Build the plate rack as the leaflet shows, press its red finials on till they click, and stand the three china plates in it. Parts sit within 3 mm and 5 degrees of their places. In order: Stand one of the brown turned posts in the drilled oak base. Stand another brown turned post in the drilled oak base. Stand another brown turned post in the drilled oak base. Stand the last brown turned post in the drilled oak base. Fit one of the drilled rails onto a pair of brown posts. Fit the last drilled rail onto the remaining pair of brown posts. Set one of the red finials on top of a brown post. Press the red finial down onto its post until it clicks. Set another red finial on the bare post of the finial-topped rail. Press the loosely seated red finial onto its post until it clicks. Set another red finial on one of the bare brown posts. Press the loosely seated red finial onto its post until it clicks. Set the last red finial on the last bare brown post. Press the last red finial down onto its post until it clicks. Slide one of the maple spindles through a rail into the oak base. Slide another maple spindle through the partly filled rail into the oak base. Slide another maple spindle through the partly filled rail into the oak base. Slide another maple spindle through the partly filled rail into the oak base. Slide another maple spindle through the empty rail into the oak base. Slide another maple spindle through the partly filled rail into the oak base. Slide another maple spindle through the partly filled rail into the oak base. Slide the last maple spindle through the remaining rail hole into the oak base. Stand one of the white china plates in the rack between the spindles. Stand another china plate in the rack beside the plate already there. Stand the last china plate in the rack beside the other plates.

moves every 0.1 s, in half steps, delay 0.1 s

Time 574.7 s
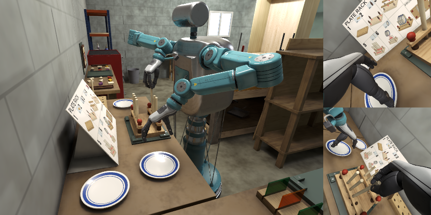C523 R487569485500600499428500431002t515539624i524555625m506557625e458513559 L497601416500600500595500532096t515512623i521394624m504394625e585529400

R511506503499500504500
R507508501
R501510501
R500512500
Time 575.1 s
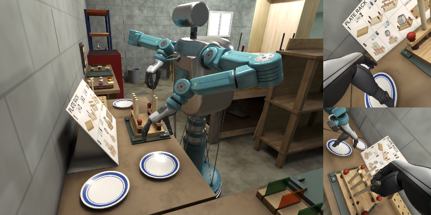C523 R489570485498600499428498431002t515539624i524555625m506557625e459514558 L497601416500600500595500532096t515512623i521394624m504394625e585529400

R500512500
R500512500
R500510500
R500510500
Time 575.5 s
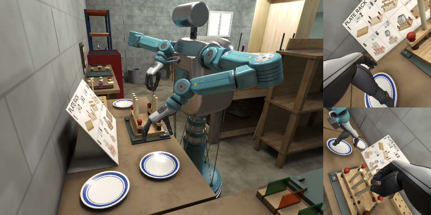C523 R489573486498600499428498431002t515539624i524555625m506557625e458515557 L497601416500600500595500532096t515512623i521394624m504394625e585529400

R500512500
R500512500
R500512500
R500512500
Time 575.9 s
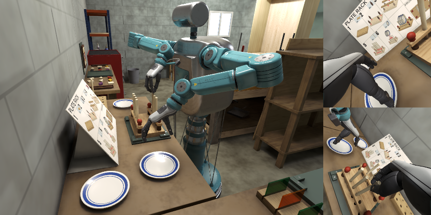C523 R489575486498600499428498431002t515539624i524555625m506557625e458517557 L497601416500600500595500532096t515512623i521394624m504394625e585529400

R500512500t499509497
R500510500
R500510500
R500512500e503496497
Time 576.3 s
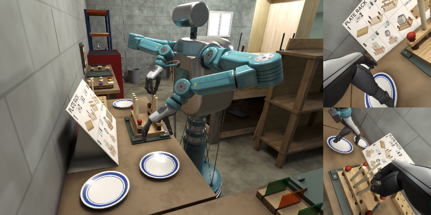C523 R489578485498600499428498431002t514539624i524555625m506557625e458518557 L497601416500600500595500532096t515512623i521394624m504394625e585529400

R500512500e503496497
R500510500e501506496
R500512500
R500512500
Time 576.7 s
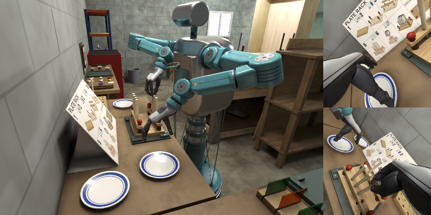C523 R489580486498600499428498431002t514539624i524555625m506557625e458519556 L497602416500600500595500532096t515512623i521394624m504394625e585529400

R500510500
R500510500
R500512500
R500510500
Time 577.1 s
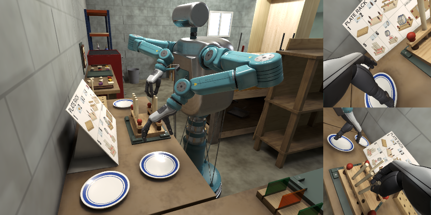C523 R489582485498600499428498431002t514539624i524555625m506557625e458520556 L497601416500600500595500532096t515512623i521394624m504394625e585529400

hold
R500502500
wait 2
Rt500505498i499498499m500497498
Rt500501500i500499500m500499500
Rt500499500i500501500m500501500
Rt500499500i500502500m500502500
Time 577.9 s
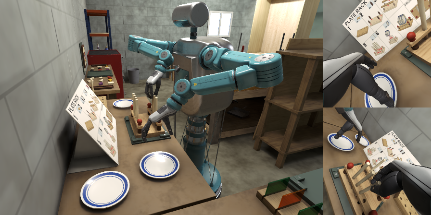C523 R489583485498600499428498431004t514538624i524555625m506558625e458521556 L497601416500600500595500532096t515512623i521394624m504394625e585529400

Rt500498500i500503500m500502500
R500500500t500498500i500503500m500502500
Rt500494500i500507500m500506500
Rt501495500m500504500
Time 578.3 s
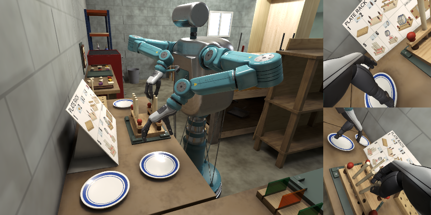C523 R489584485498600499428498431009t514535624i524558625m506561625e458521556 L497601416500600500595500532096t515512623i521394624m504394625e585529400

Ri500504500m501501500
Rm501499500
R500490500
R500466500
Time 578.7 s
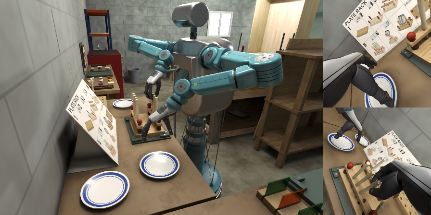C523 R489583486498600499428498431017t515531624i524563625m506563625e458520556 L497601416500600500595500532096t515512623i521394624m504394625e585529400

R497446503t500496500i500503500m500503500
R487438510500502500500
R469444523e494464540
R442460541501504501500
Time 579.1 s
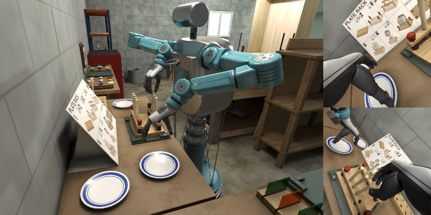C523 R487572487498600498427498431023t515528624i524566625m507566625e457514561 L497601416500600500595500532096t515512623i521394624m504394625e585529400

R423476554500506500500
R416490561500506500500
R412496562501506499500
R412500562501508499500
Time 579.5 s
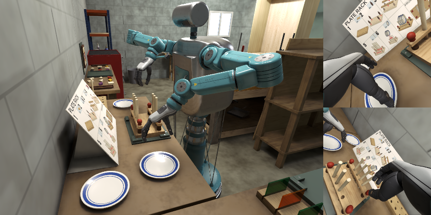C523 R471567499498600499425498434024t515527624i524566625m507566625e452514582 L497602416500600500595500532096t515512623i521394624m504394625e585529400

R412502562500508500500e500508591
R414502563500508500500
R414498563500508500500
R412500562500510500500
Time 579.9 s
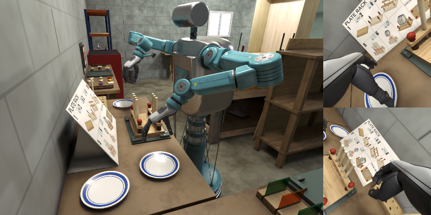C523 R452567512499600499421498439024t515527624i524566625m507566625e453517602 L497602416500600500595500532096t515512623i521394624m504394625e585529400

R412502562503510500500
R414502563503508500500
R414500561500508500500e518506555
R412500562500510500500
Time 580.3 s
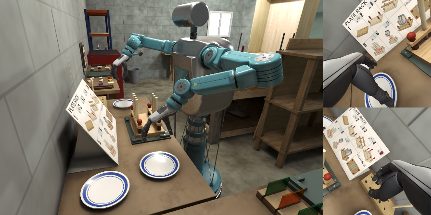C523 R433568526499600500417499444024t515527624i524566625m507566625e457520615 L497602416500600500595500532096t515512623i521394624m504394625e585529400

R412500562500510500500
R412500562500508500500
R415500562500508500500
R415500562500508500500
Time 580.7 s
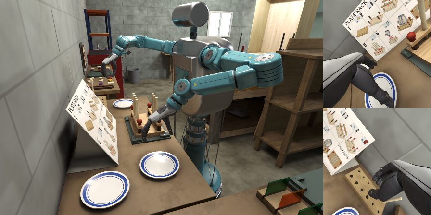C523 R414568540500600500414500449024t515527624i524566625m507566625e459522622 L497601416500600500595500532096t515512623i521394624m504394625e585529400

R412500562501508501500e507502513
R412500562501508501500e501498501
R414502561500508500500
R414508561500506500500
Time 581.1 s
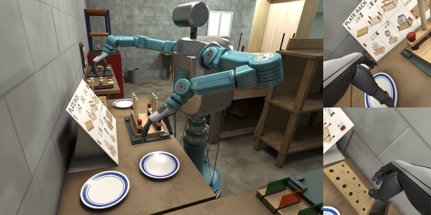C523 R395568553500600500411500454024t515527624i524566625m507566625e460523623 L497601416500600500595500532096t515512623i521394624m504394625e585529400

R419518558501506501500
R435532548500506503500
R455548534
R476556515
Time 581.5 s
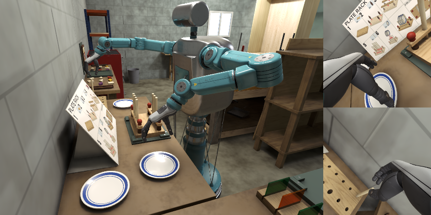C523 R379573565500600500409500458024t515527624i524566625m507566625e458527620 L497602416500600500595500532096t515512623i521394624m504394625e585529400

R493554504500502500500
R500546500
R500534500
R500518500
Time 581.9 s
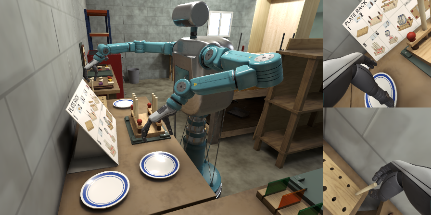C523 R378584566501600500409500459024t515527624i524566625m507566625e457532619 L497601416500600500595500532096t515512623i521394624m504394625e585529400

hold
hold
Rt500502500i500499500m500499500
Rt500506500i500495500m500496500
hold
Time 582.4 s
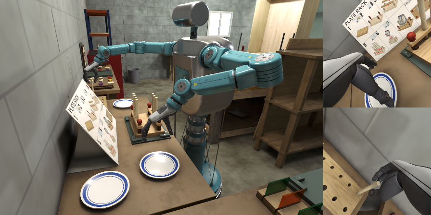C523 R378585566500600500409500459023t515528624i524566625m507565625e457532619 L497601416500600500595500532096t515512623i521394624m504394625e585529400

Rt500505500i500495500m500496500
Rt500504500i500495500m500496500
Rt500504500i500495500m500496500
Rt500504500i500495500m500496500
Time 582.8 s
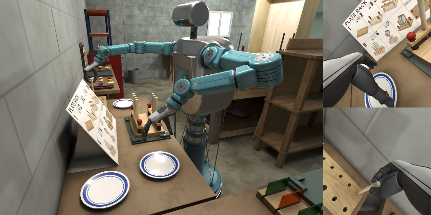C523 R378585566500600500409500459010t515534624i524559625m507560625e457532619 L497601416500600500595500532096t515512623i521394624m504394625e585529400

Rt500504500i500495500m500496500
Rt500499500i500494500m500498500
Rt500503499i499499499
Rt501508497i499498498m500498498
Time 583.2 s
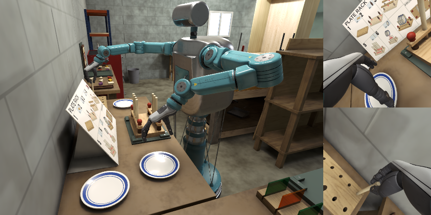C523 R378585566500600500409500459006t515535625i525554626m507557625e457532619 L497601416500600500595500532096t515512623i521394624m504394625e585529400

Rt501511496m500497498
Rt501509497i499497499
R500484500i499496499m499496499e503486503
R500466500
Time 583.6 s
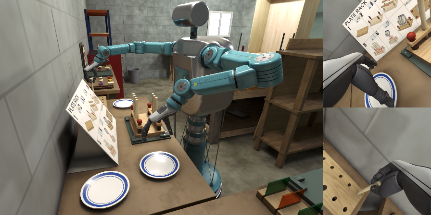C523 R378585566500600500409500459004t515538624i524555625m507558625e457531619 L497602416500600500595500532096t515512623i521394624m504394625e585529400

R500444500m500495498
R501430499t500508498
R516430487
R533440473500500497500t500509497i499496498
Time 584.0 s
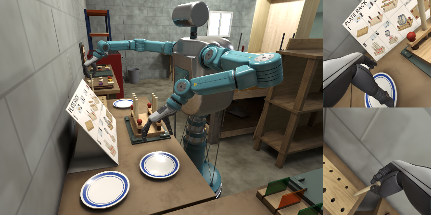C523 R378572566500600500409500459003t515538624i524554625m507557625e458526620 L497601416500600500595500532096t515512623i521394624m504394625e585529400

R554456458500500494500m499495498
R569470445499500493500e504478504
R578484439499500493500e503476500
R581492437500500492500
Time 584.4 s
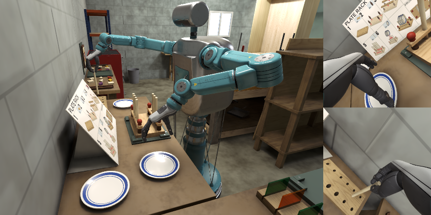C523 R391564556504600499409503459002t515539624i524554625m506557625e459521621 L497602416500600500595500532096t515512623i521394624m504394625e585529400

R581494434499500490500
R581496434499500490500
R579494435499498490500
R579494435499498490500
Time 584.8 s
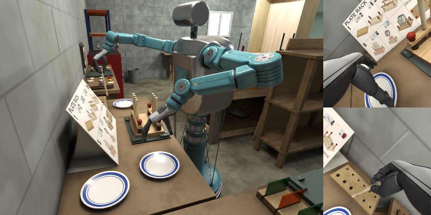C523 R408563541510600499409508459002t515539624i524554625m506557625e458519617 L497602416500600500595500532096t515512623i521394624m504394625e585529400

R581494437499500490500e492480472
R581494437499500490500
R579494435499500490500
R579494435499500490500
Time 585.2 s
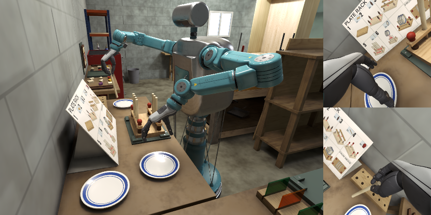C523 R426561527516599498410514459002t515539624i524554625m506557625e456515609 L497602416500600500595500532096t515512623i521394624m504394625e585529400

R581496437499500490500
R579494435497500492500e492484449
R579494435497500492500e496480442
R581494437499500490500e496484436
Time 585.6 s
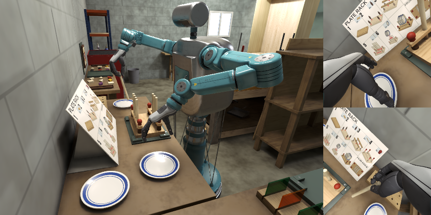C523 R444560513523597496411519459002t515539624i524554625m506557625e454511597 L497601416500600500595500532096t515512623i521394624m504394625e585529400

R581498437499500490500e499486434
R578502437499500493500
R572514442499500493500
R562524449
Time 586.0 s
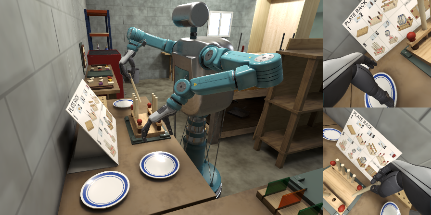C523 R461560500528596496412524459002t515539624i524554625m506557625e454509582 L497602416500600500595500532096t515512623i521394624m504394625e585529400

R543534466499498496500
R521536484t499508498i499497499m500494497
R506524497499500499500
hold
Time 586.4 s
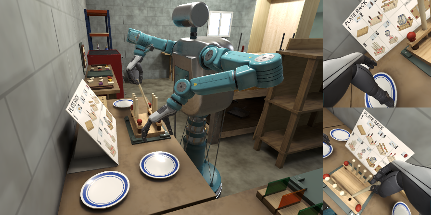C523 R469567493531595495413526458002t515538624i524554625m506557625e453512577 L497601416500600500595500532096t515512623i521394624m504394625e585529400

hold
hold
R523502506501500501500
R542506511501500504500
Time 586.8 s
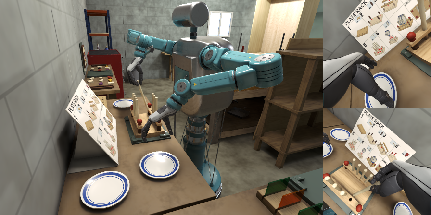C523 R471568494531595495413526458003t515538624i524554625m506557625e454512576 L497602416500600500595500532096t515512623i521394624m504394625e585529400

R533506507501500504500
R511506503
R500506500
R497504500
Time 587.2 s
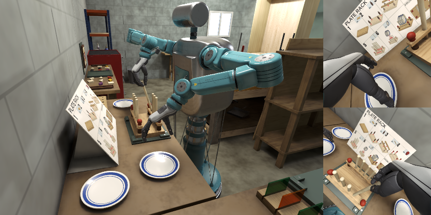C523 R475569495529596496412525458003t515538624i524554625m506557625e454512575 L497602416500600500595500532096t515512623i521394624m504394625e585529400

R496502501
R493502501e500496506
R493502501
R496500501501500501500
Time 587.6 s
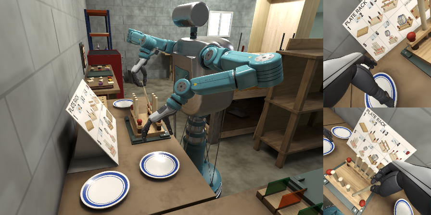C523 R474569495529596496412525458002t515538624i524554625m506557625e454511576 L497601416500600500595500532096t515512623i521394624m504394625e585529400

R511498497503500511500
R531494494504500524500
R544494490506500528500
R545496492506500528500
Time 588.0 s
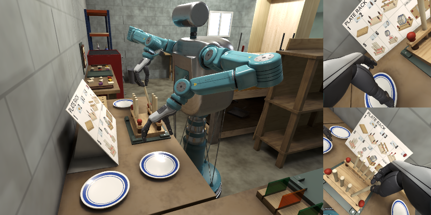C523 R478569494515599499410513459002t515538624i524554625m506557625e457507568 L497601416500600500595500532096t515512623i521394624m504394625e585529400

R541500493506500525500
R535500493504500521500
R521500496503500511500
R507500499
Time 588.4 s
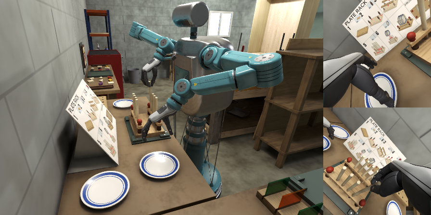C523 R485569493500600502409501459002t515538624i524554625m506557625e463502558 L497602416500600500595500532096t515512623i521394624m504394625e585529400

hold
hold
hold
R504502499500500503500
R508504497
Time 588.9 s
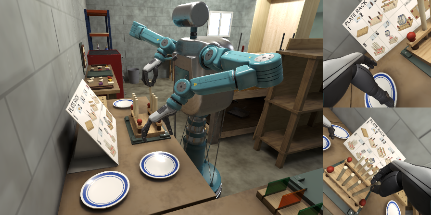C523 R485569493500600502409501459002t515538624i524554625m506557625e463502557 L497601416500600500595500532096t515512623i521394624m504394625e585529400

R510506499501500504500e503508486
R507508499e497518489
R503512500e496518493
R500512500e493516499
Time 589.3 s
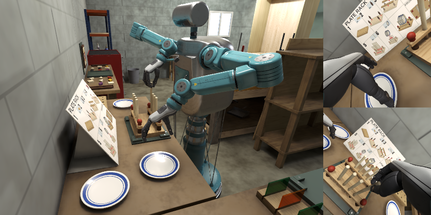C523 R487570493498600502409499459002t515538624i524554625m506557625e463505555 L497602416500600500595500532096t515512623i521394624m504394625e585529400

R500510500e494518497
R500512500e493518499
R500512500e493518499
R500510500e494518497
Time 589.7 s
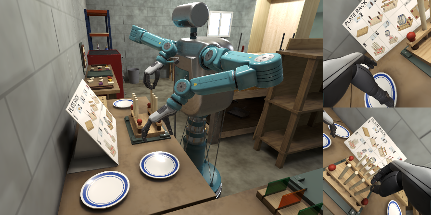C523 R487573493498600502409499459002t515538624i524554625m506557625e462509554 L497601416500600500595500532096t515512623i521394624m504394625e585529400

R500512500e496522496
R500512500e494516500
R500512500e497508500
R500512500e497506500
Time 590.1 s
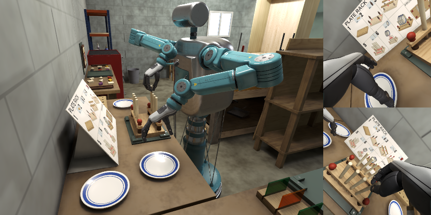C523 R487575493498600502409499459002t515538624i524554625m506557625e461512553 L497601416500600500595500532096t515512623i521394624m504394625e585529400

R500512500e497514497
R500512500e494516500
R500510500e496518499
R501512501e496520499
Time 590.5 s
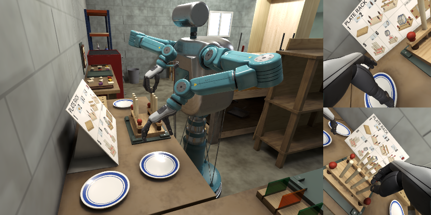C523 R487578493498600502409499459002t515538624i524554625m506557625e460515553 L497601416500600500595500532096t515512623i521394624m504394625e585529400

R500512500e496520499
R499510499e496520499
R500510500e496522499
R500512500e499516499
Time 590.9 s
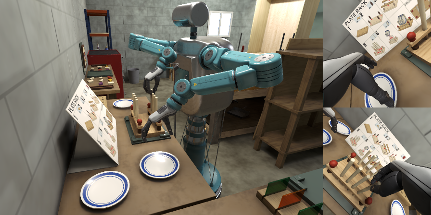C523 R487580493498600503409499459002t515538624i524554625m506557625e460520553 L497602416500600500595500532096t515512623i521394624m504394625e585529400

R500512500e499518499
R500512500e497520500
R500512500t499508497i499498500e497520500
R500508500e499516499
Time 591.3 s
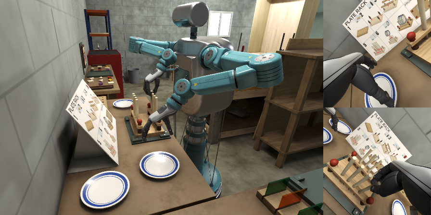C523 R487583493498600503409499459003t515538624i524554625m506557625e459524552 L497601416500600500595500532096t515512623i521394624m504394625e585529400

Re500508500
hold
R500500500 L500502500
hold
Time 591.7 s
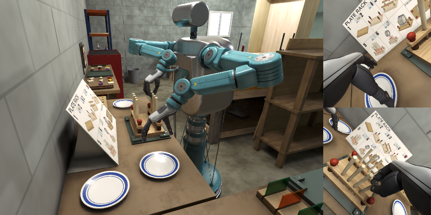C523 R487583493498600502409499459003t515538624i524554625m506557625e459525552 L497601416500600500595500532096t515512623i521394624m504394625e585529400

hold
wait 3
Rt499505498m500496498
Rt500501500i500499500m500499500
Rt500499500i500501500m500501500
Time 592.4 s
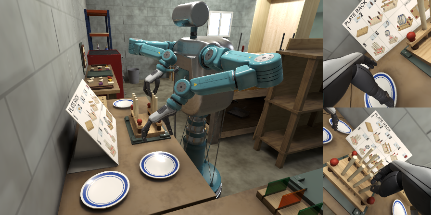C523 R487583493498600502409499459003t515538624i524554625m506557625e459525552 L497602416500600500595500532096t515512623i521394624m504394625e585529400

Rt500499500i500502500m500502500
Rt500498500i500503500m500502500
Rt500498500i500503500m500502500
Rt500495500i500507500m500506500
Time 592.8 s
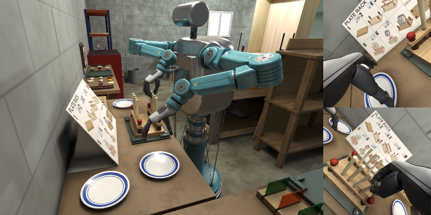C523 R487583493498600502409499459009t515535624i524557626m506560625e459525552 L497602416500600500595500532096t515512623i521394624m504394625e585529400

Rt500495500m500504500
Rm500501500
Rm500499500
R500494500
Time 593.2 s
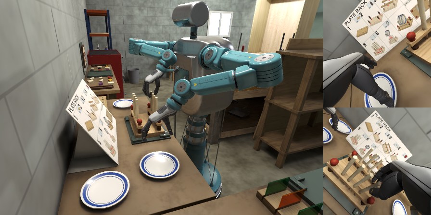C523 R487583493498600502409499459018t515531624i524563626m506563625e459525552 L497602416500600500595500532096t515512623i521394624m504394625e585529400

R500470500
R497450503t500497500i500502500m500503500
R491446508500496500500e496454521
R480458517500492497500i500502500e493446538
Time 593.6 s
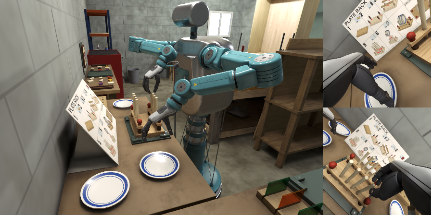C523 R486575493498600502409499458021t514529624i524565626m506565625e459519555 L497602416500600500595500532096t515512623i521394624m504394625e585529400

R462482532501488496500
R443506548501486496500
R432530559501480496500
R428542561503476494500t501500500 L500500500
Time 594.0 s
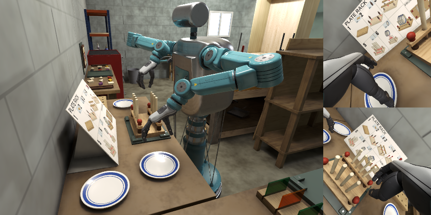C523 R475575503501600503414502448023t514528624i524566626m506566625e453518573 L497602416500600500595500532096t515512623i521394624m504394625e585529400

R428546561504474493500
R428546561504472493500
R428548561503472494500
R428548561503472494500
